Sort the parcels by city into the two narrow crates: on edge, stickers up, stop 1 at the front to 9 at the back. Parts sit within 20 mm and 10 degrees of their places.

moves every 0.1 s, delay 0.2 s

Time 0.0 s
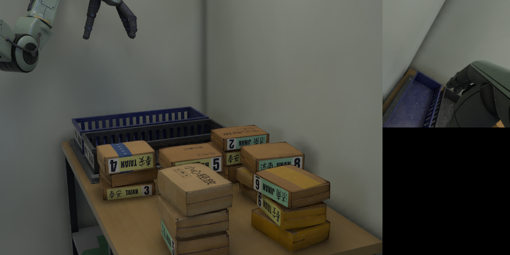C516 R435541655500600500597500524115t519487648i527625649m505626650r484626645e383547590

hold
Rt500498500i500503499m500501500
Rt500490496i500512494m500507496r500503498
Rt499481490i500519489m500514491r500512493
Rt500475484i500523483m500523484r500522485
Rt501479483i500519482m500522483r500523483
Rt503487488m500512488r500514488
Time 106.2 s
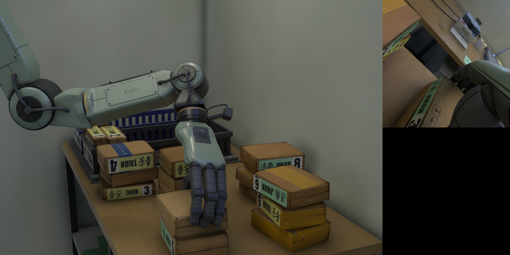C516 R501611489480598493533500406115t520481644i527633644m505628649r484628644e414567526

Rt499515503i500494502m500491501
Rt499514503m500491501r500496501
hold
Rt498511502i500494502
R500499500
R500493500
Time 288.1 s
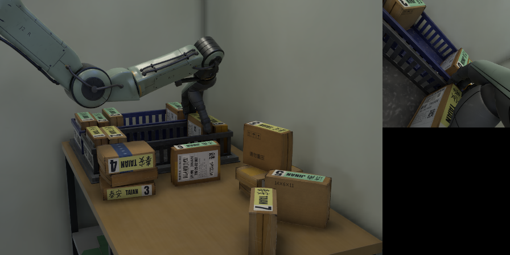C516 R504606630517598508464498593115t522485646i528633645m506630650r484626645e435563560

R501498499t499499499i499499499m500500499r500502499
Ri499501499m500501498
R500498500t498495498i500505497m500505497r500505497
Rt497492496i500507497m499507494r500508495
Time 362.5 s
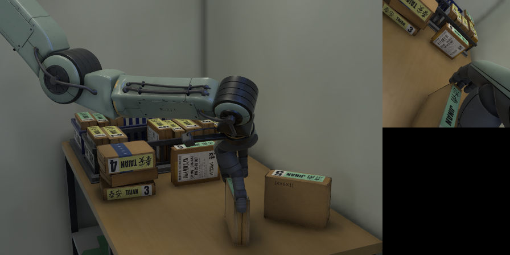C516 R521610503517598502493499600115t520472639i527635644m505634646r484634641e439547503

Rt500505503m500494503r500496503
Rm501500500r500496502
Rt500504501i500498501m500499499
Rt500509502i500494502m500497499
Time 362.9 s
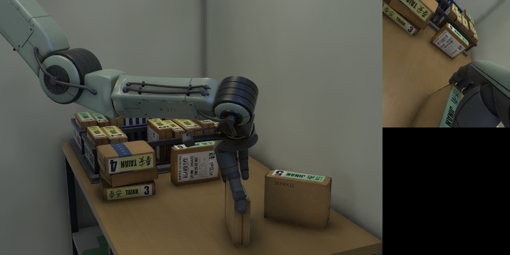C516 R521610503517598502493499600115t519476642i527635643m505632647r484629644e439547503

Rt500512503i500491503m500493501
hold
Rt499510503i500491503m500491502r500499501
Rt499508502
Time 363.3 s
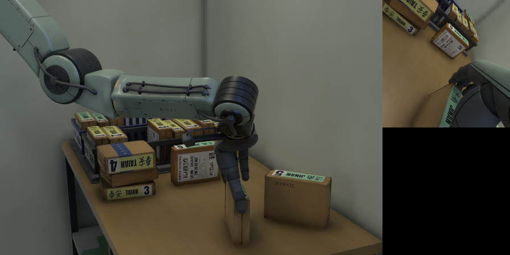C516 R521610503517598502493499600115t520482643i527633644m505632646r484628644e439547503

hold
hold
R500494500
R500485500
R500471500
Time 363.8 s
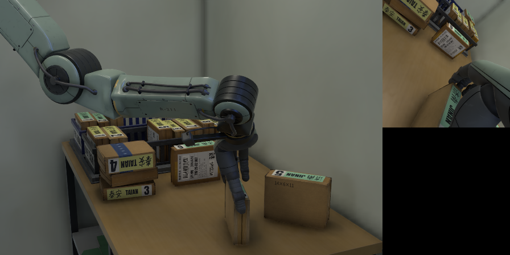C516 R521610503517598502493499600115t520482644i527633644m505632647r484627645e439547503

R501459503
R504453514500499500500
R508452527
R512454543500498501500t498506501m500490502
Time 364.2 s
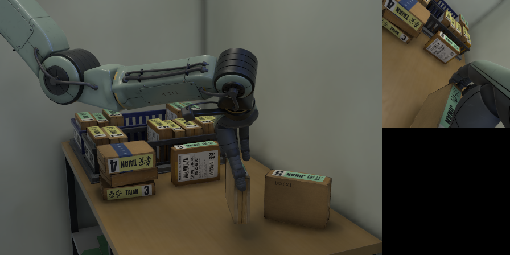C516 R522590507518598502492499600115t520482644i527633644m505632647r484627645e439547504

R513457556500497501500
R512467562501497500500
R509479563501497500500
R506490563500497500500
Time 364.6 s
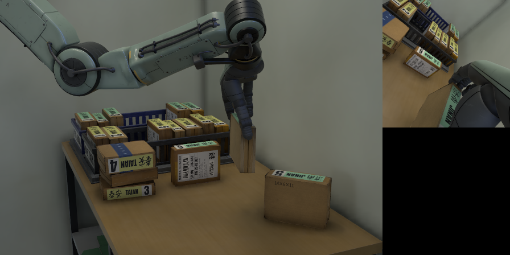C516 R527574532517598503488499599115t520481643i527633644m505631647r484627645e445544514

R503497564500497500500t497506501i501491504
R500500564501497500500
R497500563501497500500
R494500563501497499500
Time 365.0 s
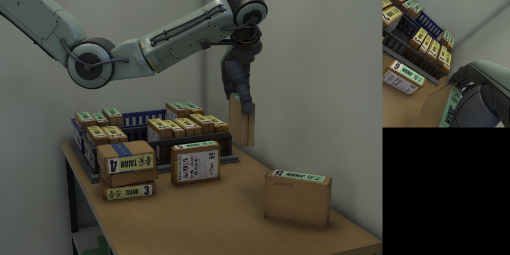C516 R527572560516599503484500599115t519481643i528633645m505631647r484627645e447544527

R491500563501497499500
R488500562501497500500
R485499561501497500500
R482499561501497500500
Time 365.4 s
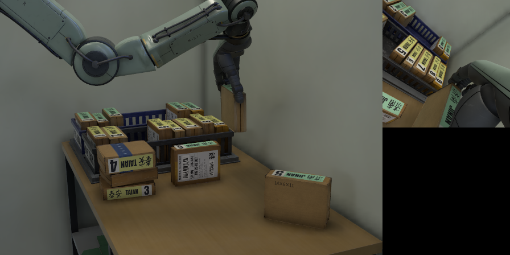C516 R523572585517599504480500598115t519481643i528633645m505631647r484627645e445545541

R480500560500497500500
R477500559500497499500
R474499558501497499500t499506501i499491503
R471499557501497500500
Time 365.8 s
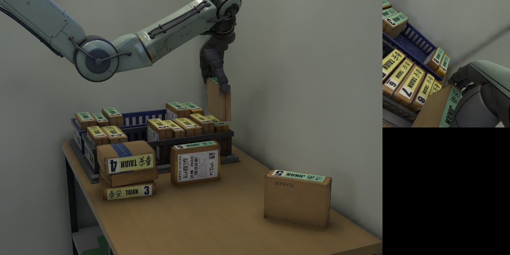C516 R512573615517598504475500597115t519481643i528633645m505631647r484627645e441546554

R469499556501497500500
R467499553501497500500
R464499552501497500500
R461500550501497500500
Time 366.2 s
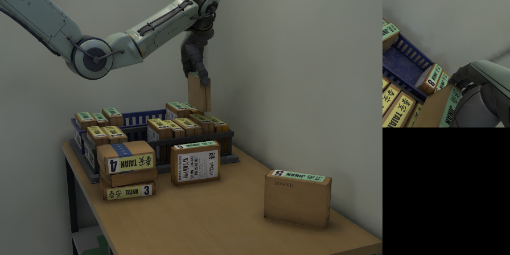C516 R497572639516599505471500596115t519480643i527632645m505631647r484627645e435546565

R459501548501497500500
R459504545501497500500
R461508540500497500500
R470511528
